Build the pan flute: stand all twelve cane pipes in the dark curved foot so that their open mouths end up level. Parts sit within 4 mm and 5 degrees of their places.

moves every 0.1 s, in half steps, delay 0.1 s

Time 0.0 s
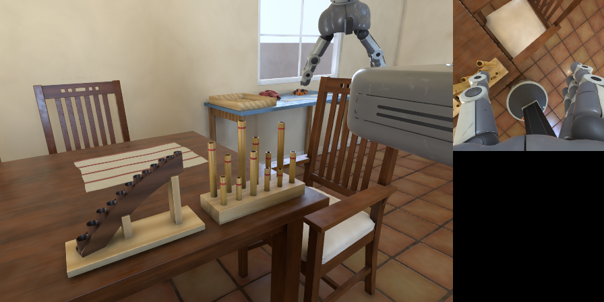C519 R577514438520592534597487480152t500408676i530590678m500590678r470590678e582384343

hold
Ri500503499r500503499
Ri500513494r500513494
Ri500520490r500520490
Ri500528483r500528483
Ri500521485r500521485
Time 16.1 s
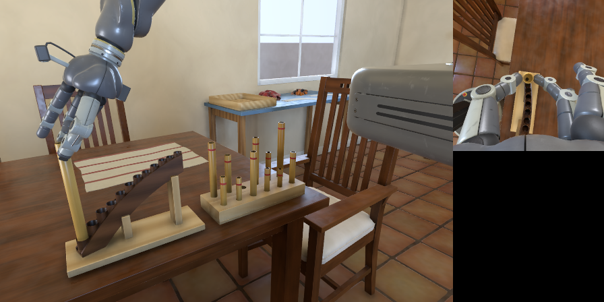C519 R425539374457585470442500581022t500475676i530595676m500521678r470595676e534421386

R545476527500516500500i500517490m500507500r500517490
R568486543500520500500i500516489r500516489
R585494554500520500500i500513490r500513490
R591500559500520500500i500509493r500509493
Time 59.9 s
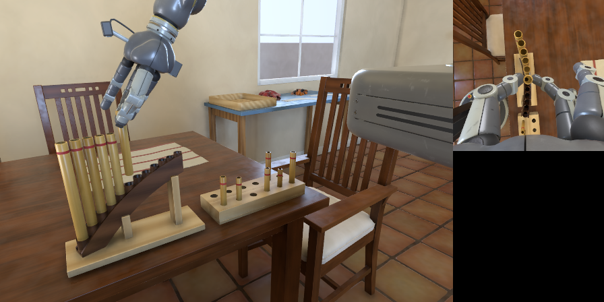C519 R447530391452585480460500592012t500480675i530595676m500515678r470599675e562417400

R499512502
R502516501
R502522501
R500524500
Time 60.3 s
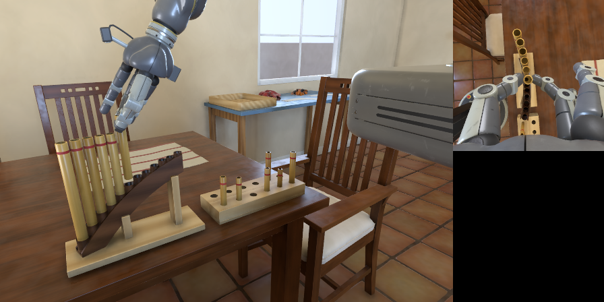C519 R446533391452585480460499592012t500480675i530595676m500515678r470599675e561419401

R500524500
R502524501
R503524500
R503518500
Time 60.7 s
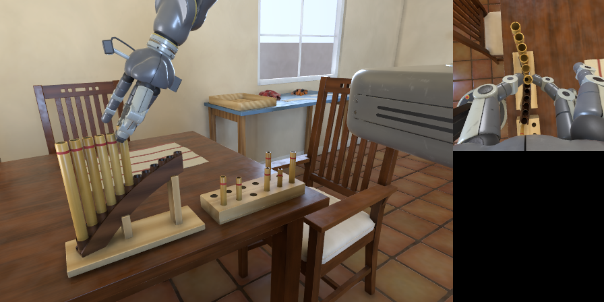C519 R446538391452585479460500592012t500480675i530595676m500515678r470599675e559421402

R500510500
hold
hold
hold
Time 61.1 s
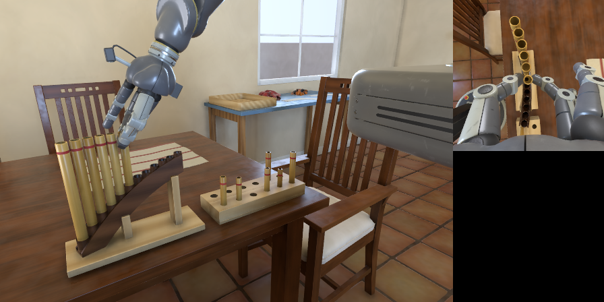C519 R446540391452585480460499592012t500480675i530595676m500515678r470599675e558422403

R500500500500502500500t500507498m500489496
R500498500500504500500t500501500m500499500
R501498498500504500500t500498500m500501500
R501494498500504500500t500497500m500502500
R500480500500504500500t500496499m500503499
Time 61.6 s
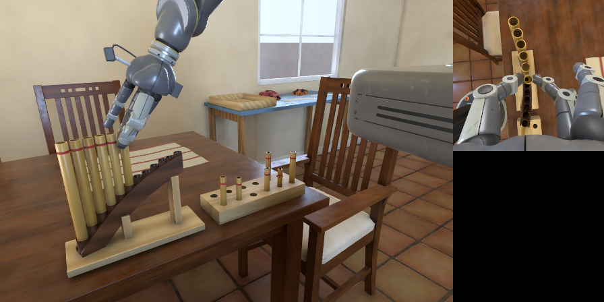C519 R446540391451585481462500593015t500479676i530595676m500517678r470599675e558421402

R503468502t500492500i500508496m500510500r500507496
R524472511500508500500t500491500i500519490m500511500r500515491
R547486521500514500500t500495500i500520488r500516490
R574502532500518500500t500498500i500516489r500515490
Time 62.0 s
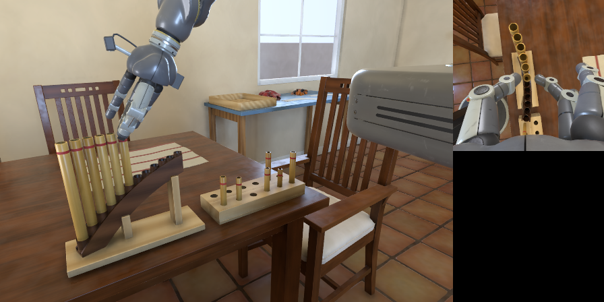C519 R448535392451585483466499594029t500472675i530603672m500525678r470605672e561417399

R592514541500520500500i500506495r500512491
R597520545498520499500i500507495r500509492
R597524545498518499500t500499500
R597526545500520500500r500504496
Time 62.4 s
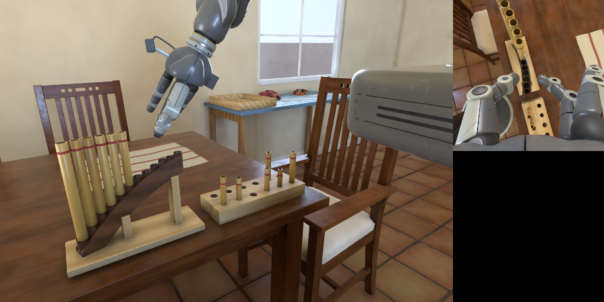C519 R470538402449585491482500598036t500470675i530617664m500529678r470621660e578411397

R597526545500520500500i500507494r500505496
R596526542498520499500
R596526542498522499500
R597526545501522498500
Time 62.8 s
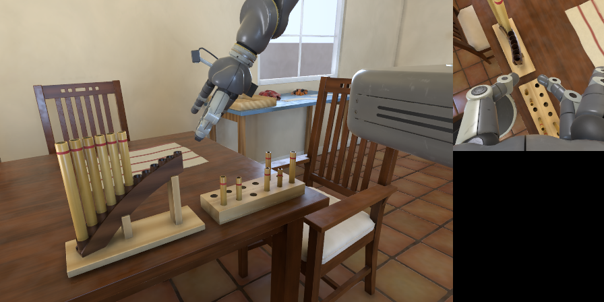C519 R489543411448585498496500600036t500469675i530623658m500529678r470623658e588410397

R597524545501522498500
R595524544500520500500
R597524545500520500500
R597522545500520500500
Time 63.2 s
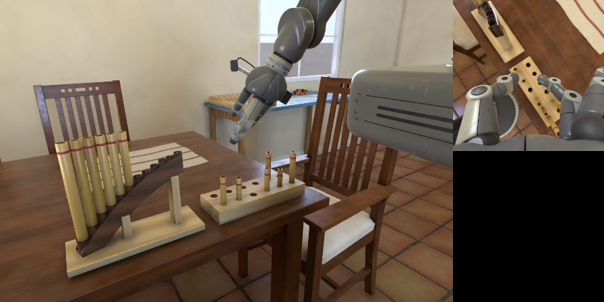C519 R513549423448585508515500599036t500469675i530624657m500529678r470625657e606411396

R596522542498518499500
R595522544500518497500
R592522544501518498500
R582522538500516500500
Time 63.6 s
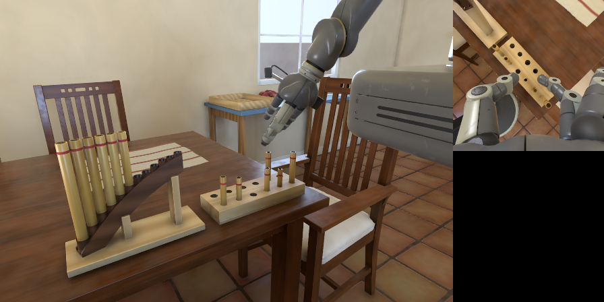C519 R532554432450585514527500596036t500469675i530624657m500529678r470625657e617414395

R571522533500512500500
R552522525
R535520517501504498500
R521516509
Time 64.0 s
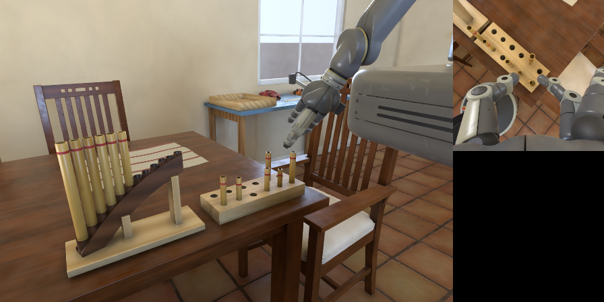C519 R548558439451585518535500594036t500469675i530624657m500529678r470625657e629420393

R509514505
hold
hold
hold
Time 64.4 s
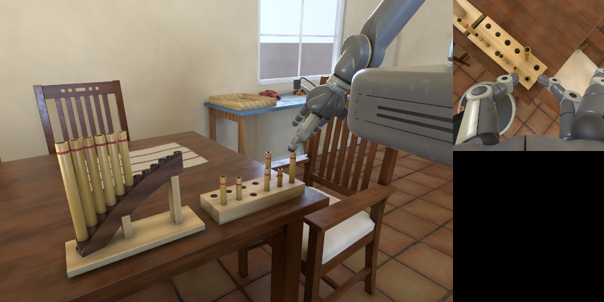C519 R551562441451585519536500593036t500469675i530624657m500529678r470625657e631422394

hold
R500514500t500504500m500495500
R497528500
R497536500t500504500m500495500
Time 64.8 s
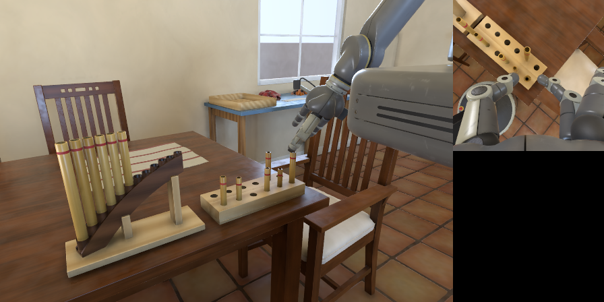C519 R551563441452585519537500593035t500469675i530624657m500528678r470625657e630422395

R500536500t500504500m500495500
R500528500t500504500m500495500
R500520500t500504500m500495500
R500510500t500504500m500495500
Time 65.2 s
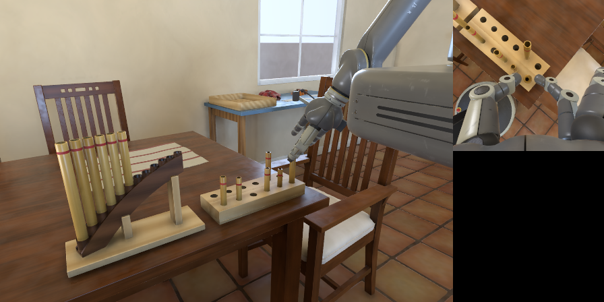C519 R550570441452585519536500593024t500474675i530624657m500521678r470625657e629428400

R500504500t500504501m500495500
Rt500504501m500495500
Rt500504500m500495500
Rt500503499m500495498r500499501
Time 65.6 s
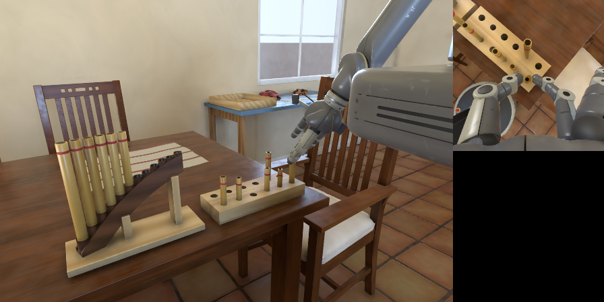C519 R550572441452585519537500593014t500478676i530624657m500516679r470625657e629429401

Rt500508496i500497503m500487494r500496504
R500498500t500513494i500493506m500479490r500492506
R500478500t500513494i500491508m500479490r500492507
R500450500t500514495i500492506m500479491r500492506
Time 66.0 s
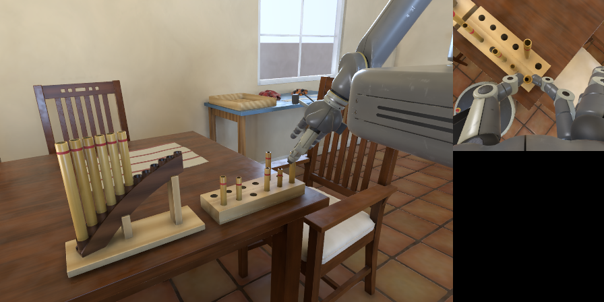C519 R550570441452585519537500593011t500480675i530619662m500515678r470618663e629427400

R498422499500496500500i500492506r500492506
R490404497500490500500i500494505r500492506e525452438
R472400493499486502500r500497502e520460445
R455406486499482502500e506464457
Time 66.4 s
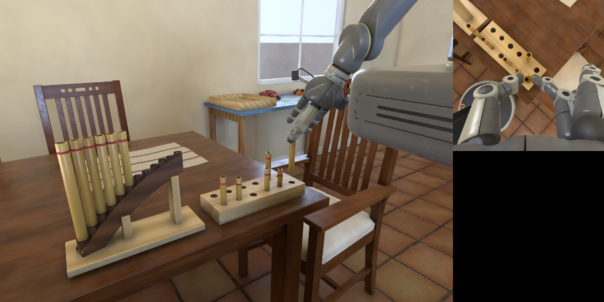C519 R548550440451585517531499595011t500480675i530608670m500515678r470608670e632416388

R433422475500480500500i500498501e488470476
R419436467500480500500i500496502r500499501e475478490
R411450461499480502500i500495503r500497501e466482501
R408458459499480502500i500495503r500498501
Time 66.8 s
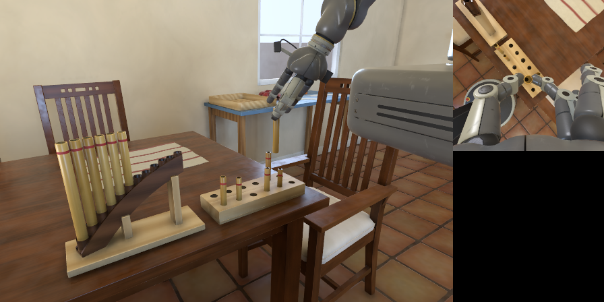C519 R533536434450586510518499598011t500480675i530606671m500515678r470608670e628411384

R408464456499480502500i500495503r500498501
R406468455499480502500r500495502
R406470455500480503500
R406470455502480501500
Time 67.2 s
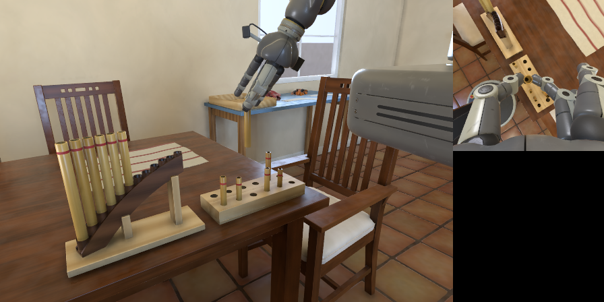C519 R510528423448585501501500600011t500480675i530601674m500515678r470601673e614406387

R406470455500480500500r500494503
R404468453499482502500
R406472455499482502500e447506522
R406474457500480500500
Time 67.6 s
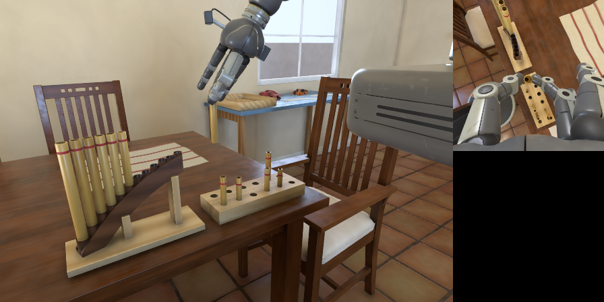C519 R489521412449586493486500599011t500480675i530600674m500515678r470596676e601405391

R405482456500480500500
R402490454500482503500
R403504455500482503500
R411518458500482500500
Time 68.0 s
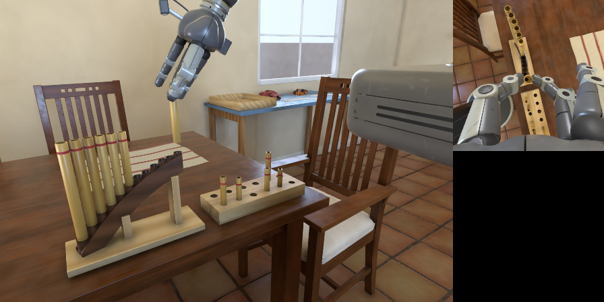C519 R470519403450585486474500596011t500480675i530600674m500515678r470595676e589407394

R426532462500486500500
R441538469502492501500e442530523
R462534480e458524515
R479530488500500503500e469514507
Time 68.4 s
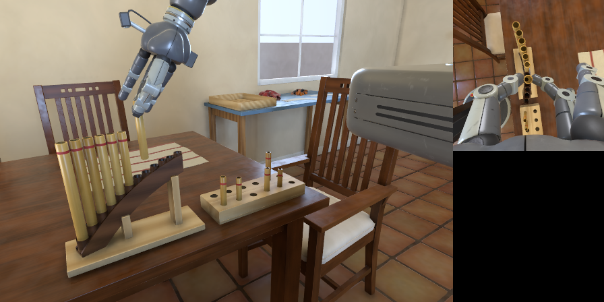C519 R453527394452586482464500593011t500480675i530600674m500515678r470595676e570415401

R489524494e482510504
R495516496
R498508499500500500500
hold
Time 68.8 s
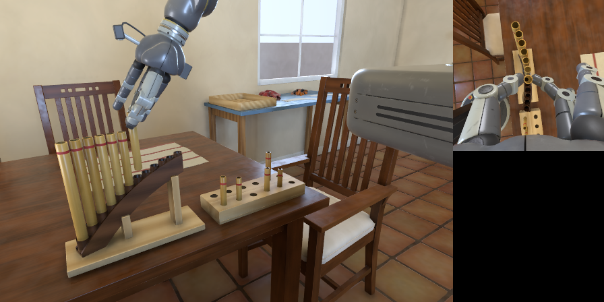C519 R452531393451585482464500593011t500480675i530600674m500515678r470595676e568417401

hold
hold
R497502500502500501500
R494506501
R497510500
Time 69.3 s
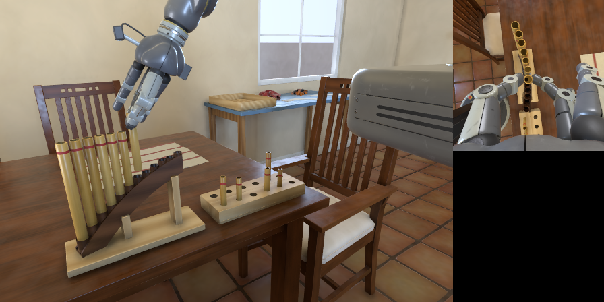C519 R451531393451585482464499593011t500480675i530600674m500515678r470595676e567417401

R500512500
R502518501
R502526501
R500528500
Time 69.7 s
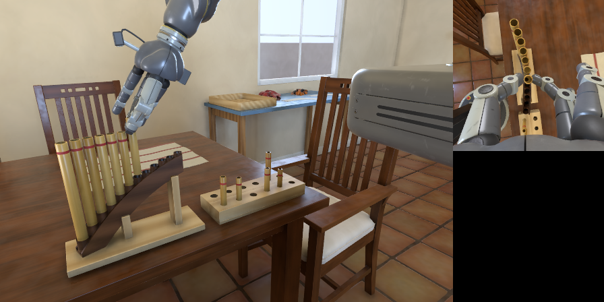C519 R451534393451585482464499593011t500480675i530600674m500515678r470595676e566418402

R500528500
R501520498
R502510501
R502504501
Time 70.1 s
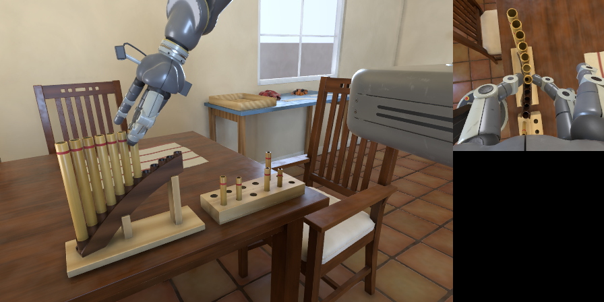C519 R451540393451585482464499593011t500480675i530600674m500515678r470595676e563421404

hold
hold
R501500498501502498500t500507498m500489496
R501500498501504498500t500499500m500499500
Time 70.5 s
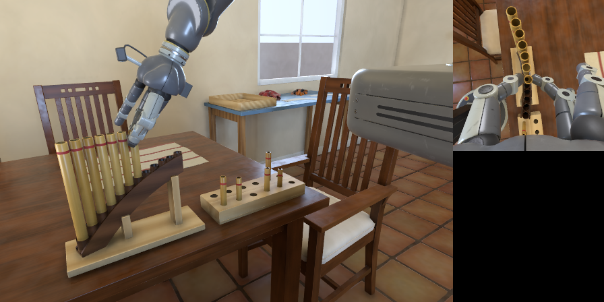C519 R451540394451585483465499594011t500480675i530600674m500515678r470595676e563420403

R498498499500504500500t500498500m500501500
R500494500500504500500t500497500m500502500
R502480501t500497500m500503500
R504468501500502500500t500492500i500507496m500510500r500508496
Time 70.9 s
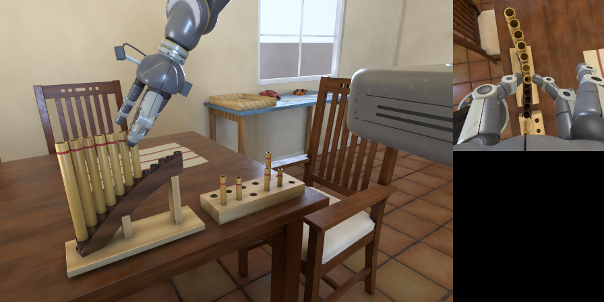C519 R451539394451586484467499595016t500477676i530600674m500517678r470595676e562419402

R521472509500508500500t500492500i500513491m500511500r500517491
R544486519499512502500t500495500i500514491r500520487
R568500533499516502500i500513490r500519487
R585514544500518500500t500499500i500512490
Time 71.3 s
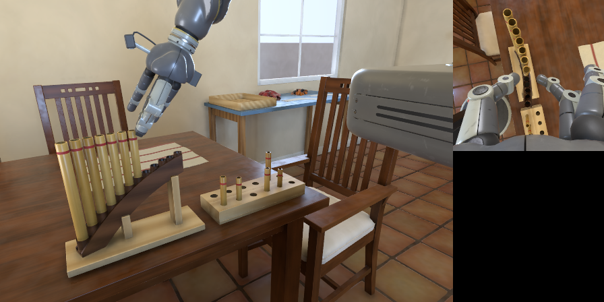C519 R458535397449585487474499597034t500470676i530613666m500527678r470612667e568414399

R590522550500518500500i500509492r500508493
R589526552497516500500r500504497
R587530555498516499500i500503498r500504496
R585532556498518499500i500502499r500504496
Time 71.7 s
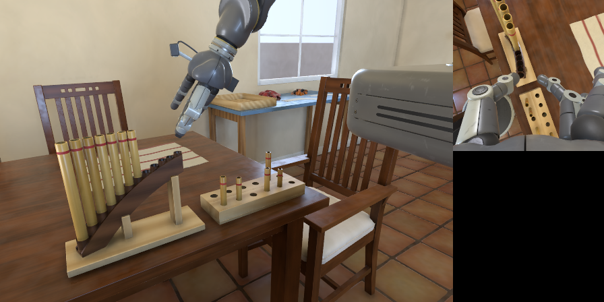C519 R478540408448585494488499599035t500470676i530623658m500528678r470622660e582412399

R584532555500520500500r500502498
R583532557500520500500
R584530558498518499500
R583530560500518500500
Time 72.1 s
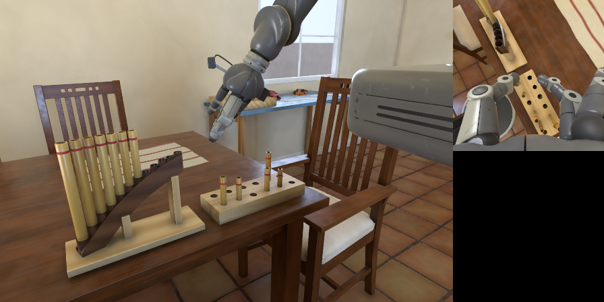C519 R496547421447585501502500600035t500470676i530625657m500528678r470625657e594413401

R584530558500518500500
R585530556501518498500
R583530557501516498500
R581530553500514500500
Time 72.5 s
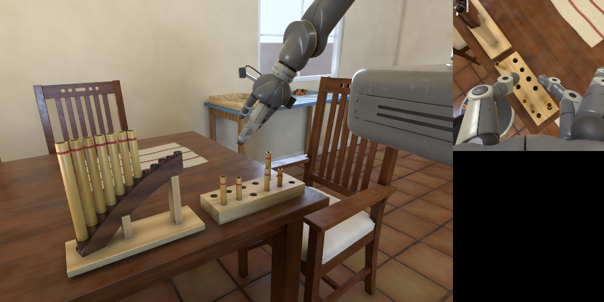C519 R515553434448585509516500599035t500470676i530625657m500528678r470625657e606418402

R573528547500514500500e556528503
R560524540500512500500
R542522528
R526522518501502498500
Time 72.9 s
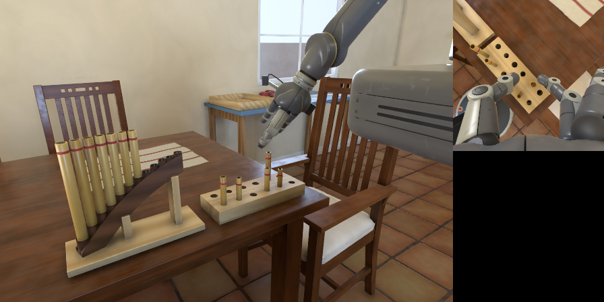C519 R530559444448585513525500597035t500470676i530625657m500528678r470625657e619424403

R517518511
R508514506
R503508502
hold
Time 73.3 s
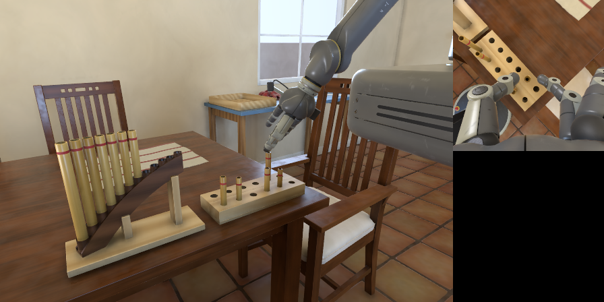C519 R533563447449585514525500597035t500470676i530625657m500528678r470625657e622428404

hold
R498512499t500504500m500495500
R498528499t500505500
R499536502t500505500m500494500
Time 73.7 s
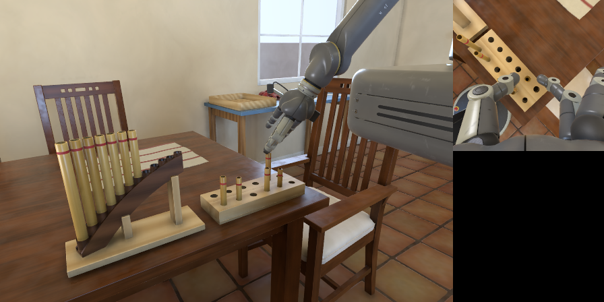C519 R533565447449585514525500597032t500471676i530625657m500526678r470625657e621428405

R499536502t500505500m500494500
R500530500t500505500m500494500
R500520500t500505500m500494500
R501510498t500505500m500494500
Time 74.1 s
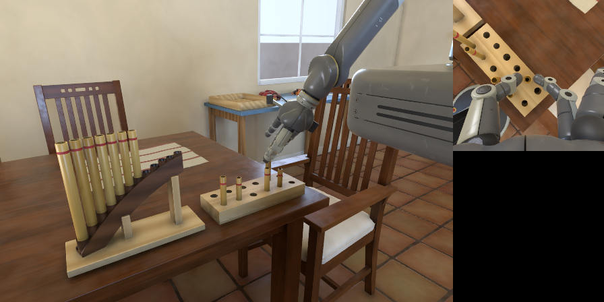C519 R533573447449585514525500597017t500478676i530625657m500518678r470625657e619434410

R501504498t500505500m500494500
Rt500501500m500498499
Rt500505498i500498501m500491496r500497502
Rt500510496i500495505m500483492r500493506
